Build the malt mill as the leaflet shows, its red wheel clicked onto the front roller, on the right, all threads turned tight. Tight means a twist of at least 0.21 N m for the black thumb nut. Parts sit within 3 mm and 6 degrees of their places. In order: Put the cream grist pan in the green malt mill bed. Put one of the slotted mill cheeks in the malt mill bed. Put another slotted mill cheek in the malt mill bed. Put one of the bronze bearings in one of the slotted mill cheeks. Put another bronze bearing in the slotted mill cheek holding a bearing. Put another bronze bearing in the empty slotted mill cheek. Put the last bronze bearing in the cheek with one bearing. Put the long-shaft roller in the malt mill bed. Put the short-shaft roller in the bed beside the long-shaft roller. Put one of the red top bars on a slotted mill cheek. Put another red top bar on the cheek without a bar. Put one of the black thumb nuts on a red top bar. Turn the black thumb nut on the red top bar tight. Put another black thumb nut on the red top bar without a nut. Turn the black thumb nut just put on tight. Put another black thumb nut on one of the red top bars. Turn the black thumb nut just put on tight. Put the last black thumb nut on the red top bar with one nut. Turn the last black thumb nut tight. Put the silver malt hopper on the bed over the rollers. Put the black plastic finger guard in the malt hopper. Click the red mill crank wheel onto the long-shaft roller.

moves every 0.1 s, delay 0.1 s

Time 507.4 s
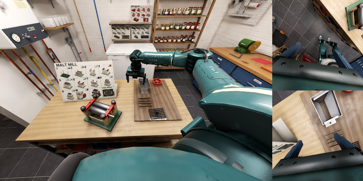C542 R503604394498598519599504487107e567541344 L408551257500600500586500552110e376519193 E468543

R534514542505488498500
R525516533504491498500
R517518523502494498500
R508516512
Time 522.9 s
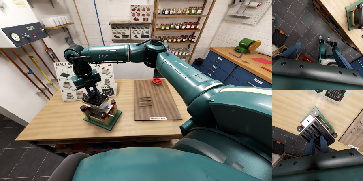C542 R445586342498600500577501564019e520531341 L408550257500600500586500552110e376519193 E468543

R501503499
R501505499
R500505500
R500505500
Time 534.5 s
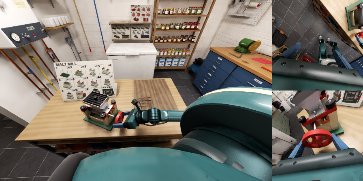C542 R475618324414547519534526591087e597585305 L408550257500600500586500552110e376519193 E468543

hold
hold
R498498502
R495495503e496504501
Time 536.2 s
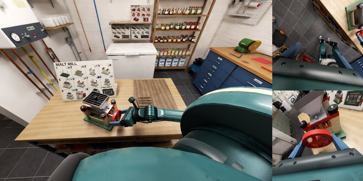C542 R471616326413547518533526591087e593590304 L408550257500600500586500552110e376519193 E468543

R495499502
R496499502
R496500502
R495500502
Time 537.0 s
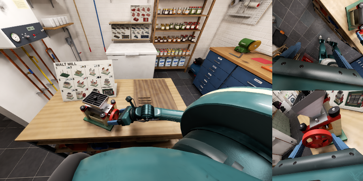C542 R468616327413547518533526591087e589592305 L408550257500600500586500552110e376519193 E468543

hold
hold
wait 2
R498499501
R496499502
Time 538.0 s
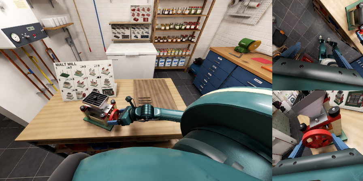C542 R467616327414547518533526591087e589592305 L408550257500600500586500552110e376519193 E468543

R490500504
R489500505
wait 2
R491500504
R494500503
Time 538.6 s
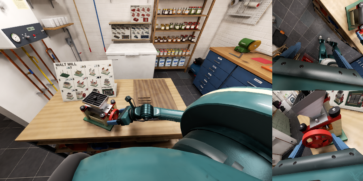C542 R467616327414547518533526591087e588592305 L408550257500600500586500552110e375519193 E468543

R497500501
R499500501
R499500500
hold
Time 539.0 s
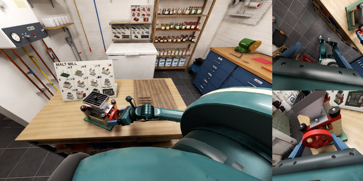C542 R468616327414547518533526591087e590592305 L408550257500600500586500552110e376519193 E468543

hold
R500500500
R501500500
hold
R502500500
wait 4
R501500500
hold
hold
R501500500501501501513
hold
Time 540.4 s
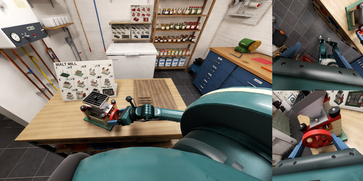C542 R468616327414547518533526591087e590592305 L408550257500600500586500552110e376519193 E468543

R501500500500500501500
R500500500
hold
hold
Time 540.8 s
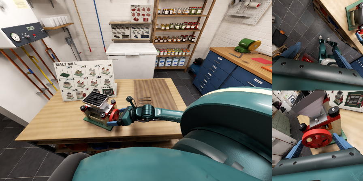C542 R468616327413546518533526591100e590592304 L408550257500600500586500552110e376519193 E468543

hold
R508500497500500500510
R517499493
R526493488e526486486
R531486484e530484479
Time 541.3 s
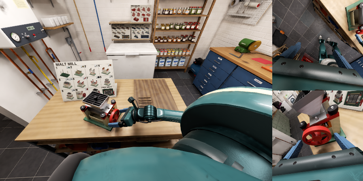C542 R472616325413546518533526591110e594590303 L408550257500600500586500552110e376519193 E468543

R527478483e526484480
R519474485
R512478489
R507486493
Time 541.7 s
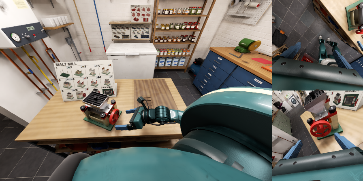C542 R483607318413546518533526591110e605583295 L408550257500600500586500552110e376519193 E468543

R503494497
hold
hold
hold
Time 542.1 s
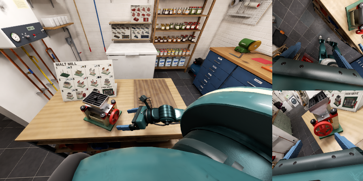C542 R485603316413546518533526591110e607580295 L408550257500600500586500552110e376519193 E468543

hold
hold
hold
hold
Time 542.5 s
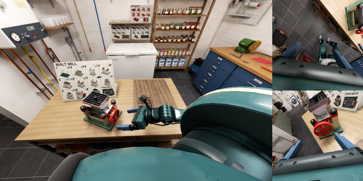C542 R485604316413546518533526591110e607580295 L408550257500600500586500552110e376519193 E468543

hold
hold
hold
hold
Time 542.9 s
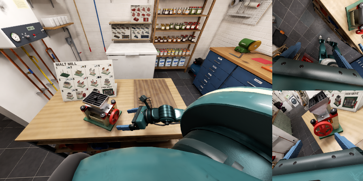C542 R485604316413546518533526591110e607580295 L408550257500600500586500552110e376519193 E468543

done
